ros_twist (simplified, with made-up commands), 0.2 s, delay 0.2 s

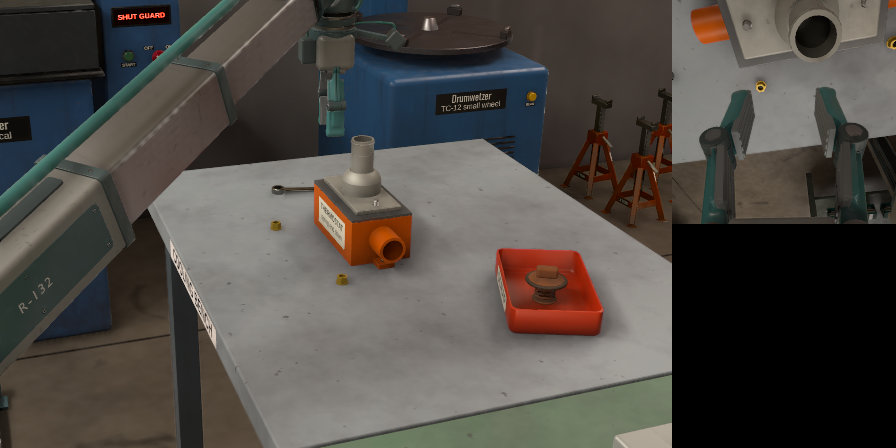R 662 510 186, 0 0 -100, -13 -99 0, 46. Base. Camera 197 -816 635, 31 86 -40, 94 -33 2

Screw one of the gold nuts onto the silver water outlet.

twist: {linear: {x: -0.106, y: 0.075, z: -0.190}, angular: {x: -0.01, y: -0.01, z: -0.53}}
gripper: {position: 0.046}
cmd_vel: {linear: {x: 0.000, y: 0.000}, angular: {z: 0.00}}
